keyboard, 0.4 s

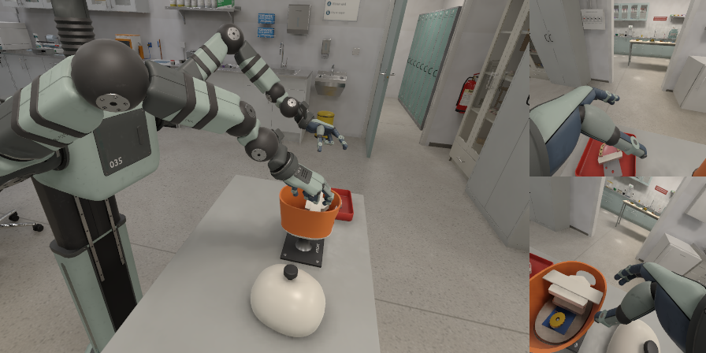R 126 363 583, 17 89 42, 93 -1 -36, 62, tips 13 2 105, 20 77 105, 5 77 105, -8 34 55. L 239 346 865, 28 64 -71, -93 1 -36, 81, tips 13 11 103, 20 -86 105, 5 -90 105, -9 -34 55. Base. Camera 1448, 2 47 88, 100 -4 0

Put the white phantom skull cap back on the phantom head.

R> a43 f2 s77 i3 e8 l2 x12 thumb 0 -3 0 index 0 -3 0 middle 0 -2 0
